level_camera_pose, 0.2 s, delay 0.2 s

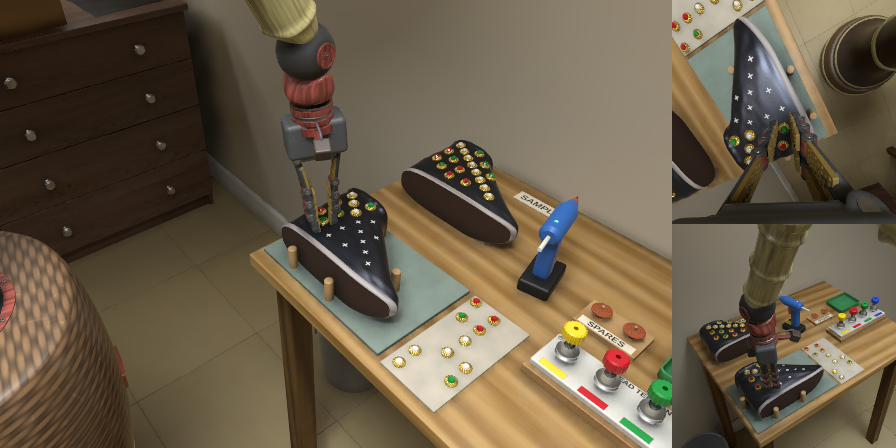R -22 583 749, 7 100 -4, -97 6 -23, 19. Camera 694, 0 63 78, 100 0 0
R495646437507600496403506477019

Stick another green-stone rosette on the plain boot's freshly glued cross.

R495647437507600497403506477034
